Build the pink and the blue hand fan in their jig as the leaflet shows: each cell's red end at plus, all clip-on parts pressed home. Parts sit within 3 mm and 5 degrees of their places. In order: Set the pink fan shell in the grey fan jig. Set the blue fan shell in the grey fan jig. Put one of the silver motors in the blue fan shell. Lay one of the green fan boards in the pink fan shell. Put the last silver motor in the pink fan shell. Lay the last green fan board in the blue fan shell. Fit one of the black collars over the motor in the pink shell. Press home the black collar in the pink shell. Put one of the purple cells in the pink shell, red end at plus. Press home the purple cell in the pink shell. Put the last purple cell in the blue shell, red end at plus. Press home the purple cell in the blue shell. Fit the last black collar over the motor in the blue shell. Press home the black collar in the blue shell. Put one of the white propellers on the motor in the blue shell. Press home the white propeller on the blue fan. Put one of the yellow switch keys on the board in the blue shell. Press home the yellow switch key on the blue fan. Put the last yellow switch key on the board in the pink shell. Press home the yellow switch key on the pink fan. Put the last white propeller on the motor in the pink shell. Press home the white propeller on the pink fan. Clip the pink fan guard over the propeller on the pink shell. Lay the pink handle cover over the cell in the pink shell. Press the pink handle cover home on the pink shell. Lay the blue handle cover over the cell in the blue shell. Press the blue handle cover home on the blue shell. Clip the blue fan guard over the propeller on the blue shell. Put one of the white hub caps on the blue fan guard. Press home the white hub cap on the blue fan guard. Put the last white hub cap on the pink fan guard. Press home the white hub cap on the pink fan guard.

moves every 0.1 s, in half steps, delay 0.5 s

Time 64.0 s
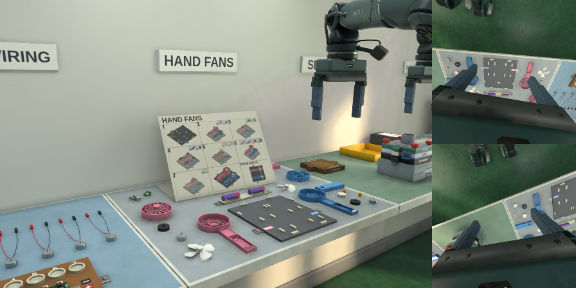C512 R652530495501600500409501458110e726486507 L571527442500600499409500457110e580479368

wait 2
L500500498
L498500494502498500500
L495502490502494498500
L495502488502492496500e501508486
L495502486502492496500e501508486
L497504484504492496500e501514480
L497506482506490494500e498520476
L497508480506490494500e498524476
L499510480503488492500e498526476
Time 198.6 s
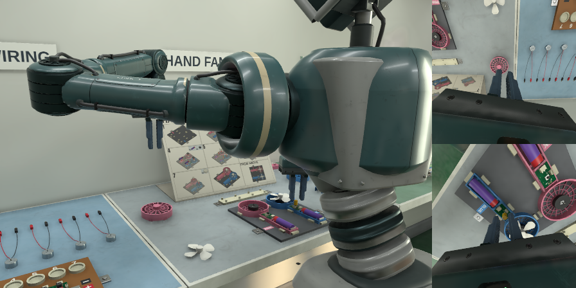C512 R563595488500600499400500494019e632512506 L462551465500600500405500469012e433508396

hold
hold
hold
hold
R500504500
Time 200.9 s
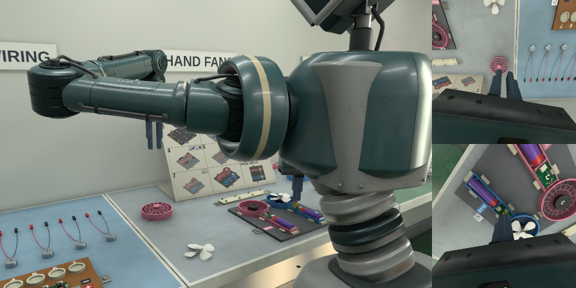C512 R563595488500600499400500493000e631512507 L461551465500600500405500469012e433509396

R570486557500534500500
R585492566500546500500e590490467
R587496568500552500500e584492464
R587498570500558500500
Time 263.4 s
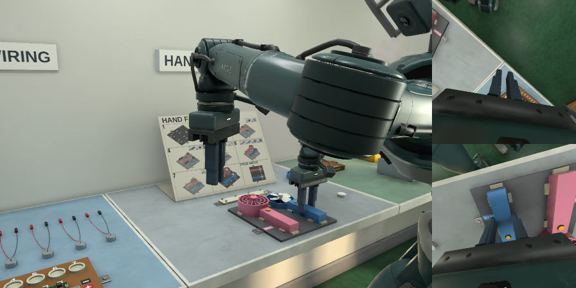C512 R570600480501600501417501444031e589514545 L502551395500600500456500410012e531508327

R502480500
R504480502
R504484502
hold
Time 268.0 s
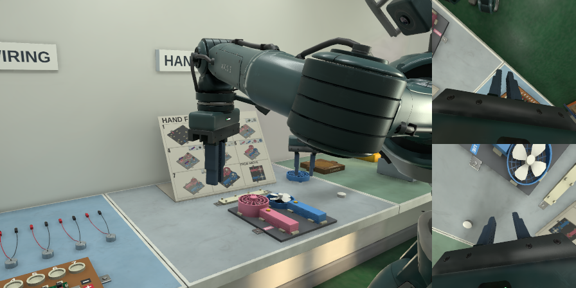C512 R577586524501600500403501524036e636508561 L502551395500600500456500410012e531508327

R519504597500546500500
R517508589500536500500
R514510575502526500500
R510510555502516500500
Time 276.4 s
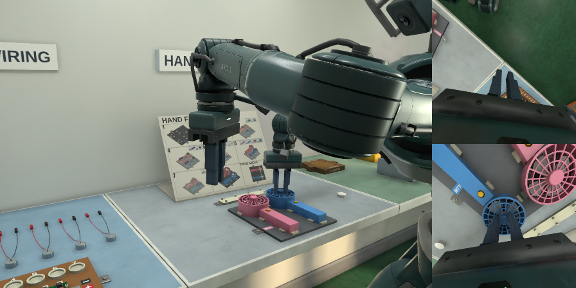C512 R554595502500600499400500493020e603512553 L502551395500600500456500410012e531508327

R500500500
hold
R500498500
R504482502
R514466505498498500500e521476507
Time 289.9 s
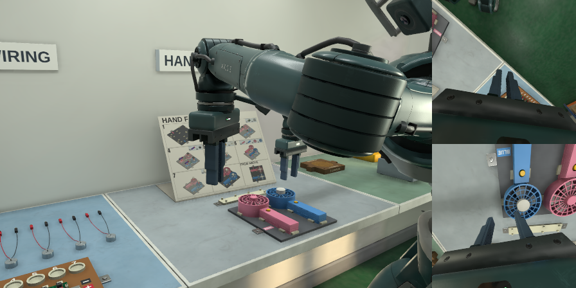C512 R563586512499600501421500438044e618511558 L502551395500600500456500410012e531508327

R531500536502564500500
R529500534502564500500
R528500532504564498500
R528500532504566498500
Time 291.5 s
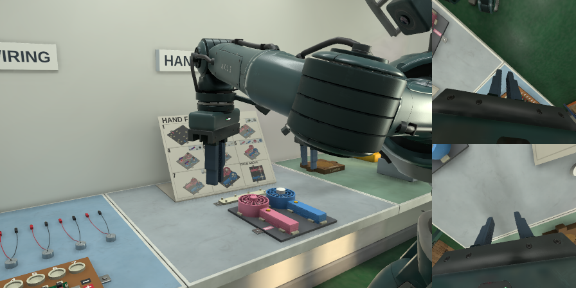C512 R587585543511599503471500596044e652515560 L502551395500600500456500410012e531508327

R509500535498564496500
R505500536498564496500
R501500536498564498500
R495500538500564498500
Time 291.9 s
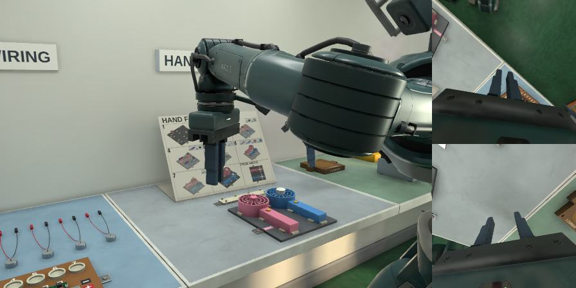C512 R591585550513599497519500598044e657515559 L502551395500600500456500410012e531508327

R489500539498564498500
R483500535498564498500e486494505 Le502500500
R476500532498564498500e482494505
R468498532498564500500e478496506
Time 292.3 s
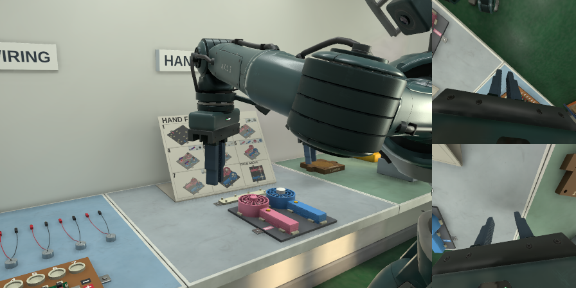C512 R593585558513599489562500578044e659516558 L502551395500600500456500410012e531508327

R466500531498564500500e478496504
R462500529498564500500
R458500527496564500500
R456502525496564500500
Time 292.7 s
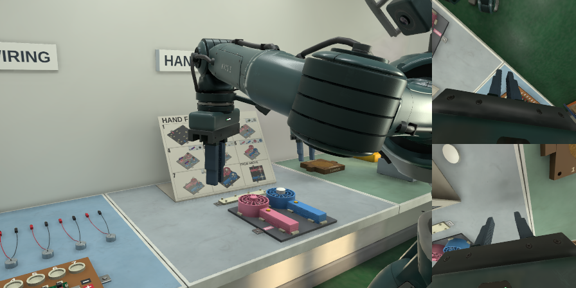C512 R590585566508598483592499540044e658515558 L502551395500600500456500410012e531508327

R454504527498564502500
R450506530498564502500
R446508532498564502500
R446516532498562502500
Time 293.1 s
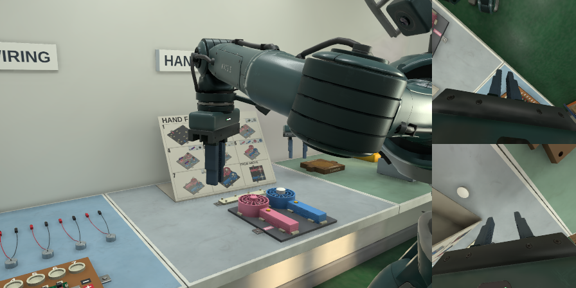C512 R582585572499598480600499493044e653514560 L502551395500600500456500410012e531508327

R450522532498558502500e460502503
R462530525498544502500e462504505
R471534518500530502500e470506502
R485530511500516500500
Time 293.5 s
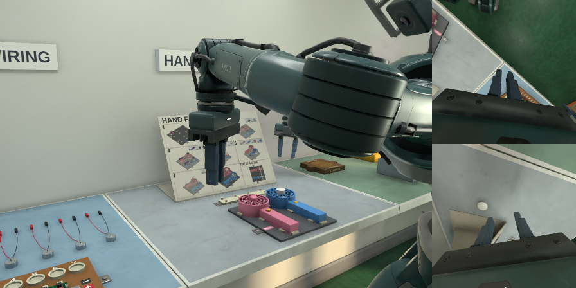C512 R571586578489597481585499447044e646515561 L502551395500600500456500410012e531508327

R492520505
R500510502
R500504500
hold
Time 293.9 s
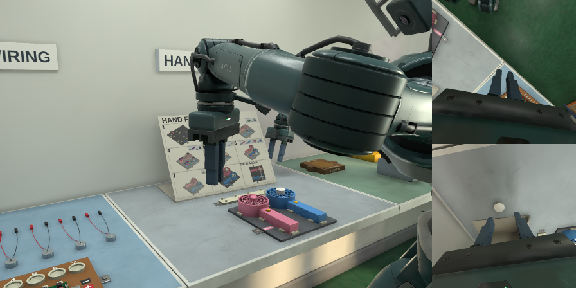C512 R561591584481597485560499420044e638515561 L502551395500600500456500410012e531507327

hold
hold
R498512500
R498524500
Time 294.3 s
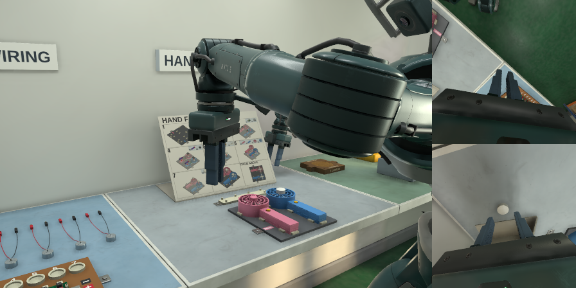C512 R560595585481597486556499417044e635517561 L502551395500600500456500410012e531508327

R498536500
R498540500
R498534500
R500522500
R500512500
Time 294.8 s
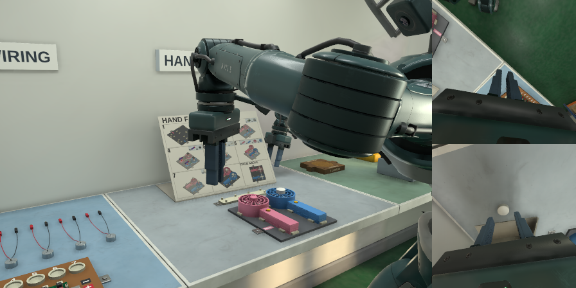C512 R560597585480597486556499417044e634517561 L502551395500600500456500410012e531508327

hold
hold
hold
hold
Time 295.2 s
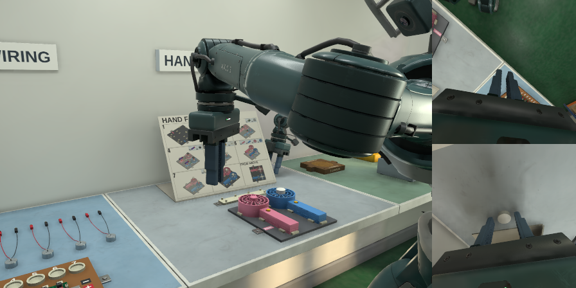C512 R559604585481597486556499417044e632520561 L502551395500600500456500410012e531508327

R500500500500500500481
hold
hold
hold
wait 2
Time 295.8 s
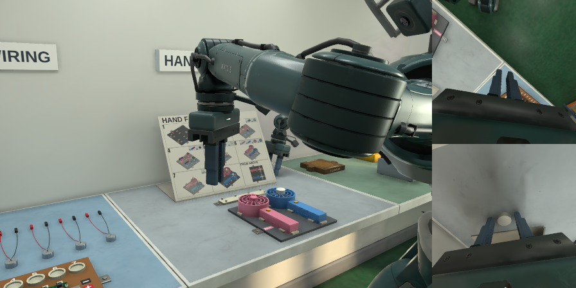C512 R559605585480597486556499417044e631521561 L502551395500600500456500410012e531508327

R500488500500500500496
R502468498
R504442496
R505420490
R510408475
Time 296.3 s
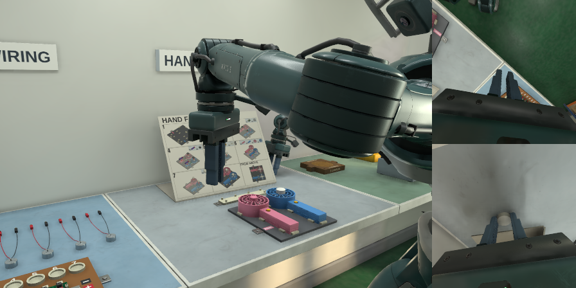C512 R559605585480597486556499417028e631521561 L502551395500600500456500410012e531508327

R519406456
R531426436
R540454415
R535480401
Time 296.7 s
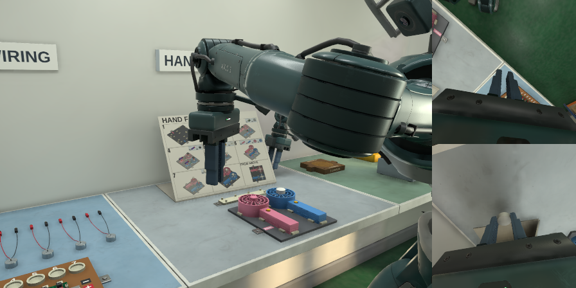C512 R560597584480597486556500417028e634518561 L502551395500600500456500410012e531508327

R520494392
R500500392498490500500
R484502397498474500500e482492503
R475502406500456500500e454486507
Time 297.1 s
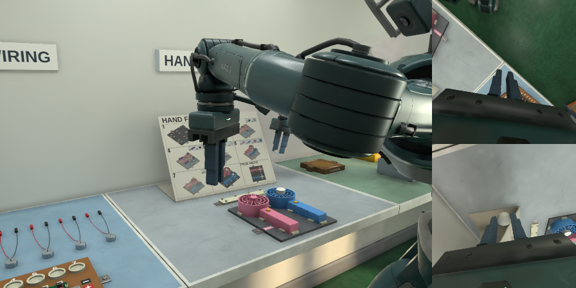C512 R565579574480597487556500417028e646513561 L502551395500600500456500410012e531508327

R470502420500442500500
R471502434500436500500
R474500444498436500500
R474500448498436498500
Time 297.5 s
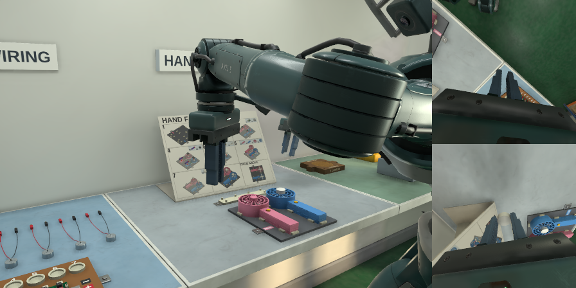C512 R569577551481597485560500420028e655514559 L502551395500600500456500410012e531508327

R472500450500436500500
R473500454500436500500
R475500458500436500500e431492493
R475498462500438500500e435490491
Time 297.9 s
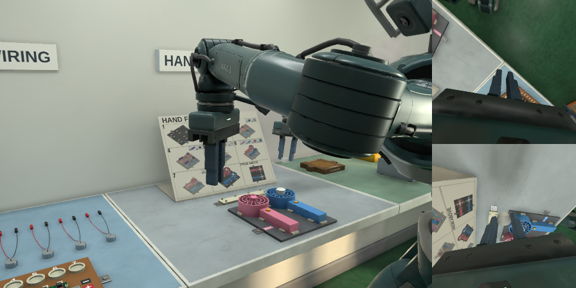C512 R563577535489597479588500452028e644511561 L502551395500600500456500410012e531508327

R475498462500436502500e435490487
R475500462500436500500e435496485
R475500462500436500500
R475500462500436500500
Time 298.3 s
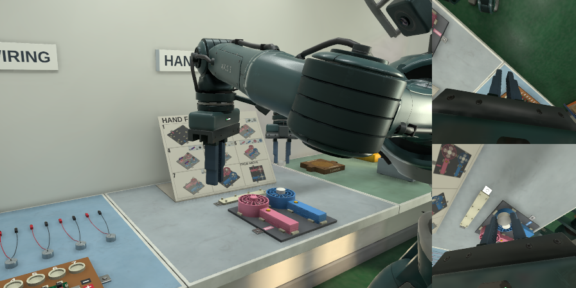C512 R558577524501597475600499499028e630510561 L502551395500600500456500410012e531508327

R473502464500436502500
R473502464500436502500
R473502462500436500500
R471502462500436500500
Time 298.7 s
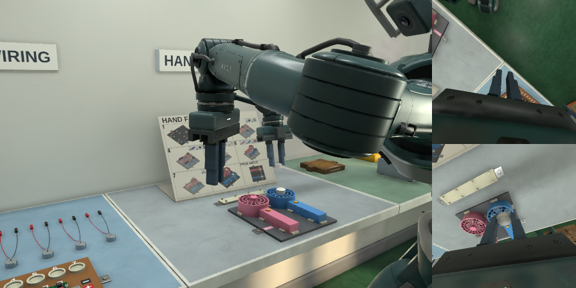C512 R553577516512597478589499545028e616508558 L502551395500600500456500410012e531508327

R469504460500436500500
R469506458500436500500
R467508456500436502500
R465514454500438502500e442500450
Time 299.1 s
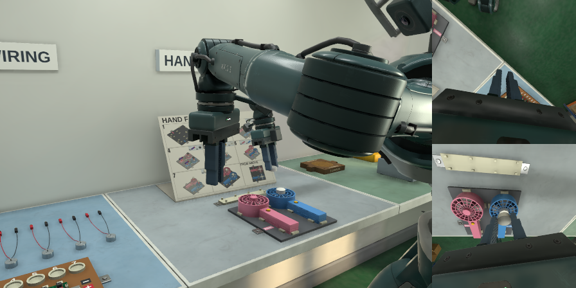C512 R547578508520597486559500581028e602509552 L502551395500600500456500410012e531508327

R460520453500440500500
R463526457500448500500
R473534464500464500500
R482532477500482502500
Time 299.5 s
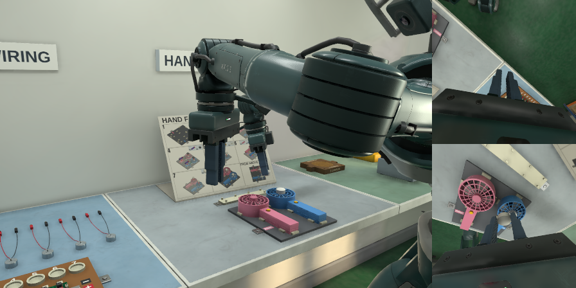C512 R541578500525597495520500598028e589510544 L502551395500600500456500410012e531508327

R491526489500492502500
R496516496
hold
R500502500
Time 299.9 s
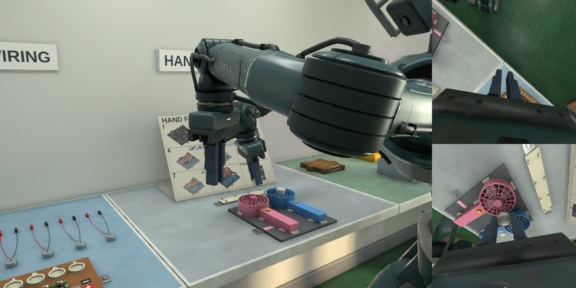C512 R534582490525597506476500597028e577511533 L502551395500600500456500410012e531508327

hold
hold
hold
R498506500500500498500
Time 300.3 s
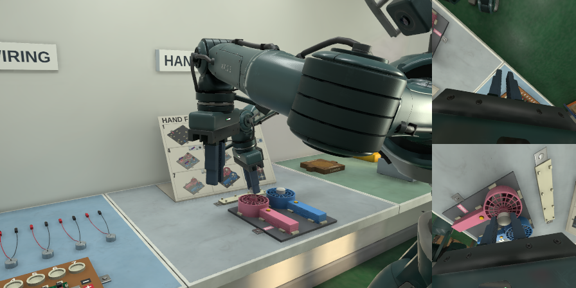C512 R531588487523597509467499594028e574514529 L502551395500600500456500410012e531508327

R498512498
R498518498
R498520500
R500518500
R500514500
R500508500
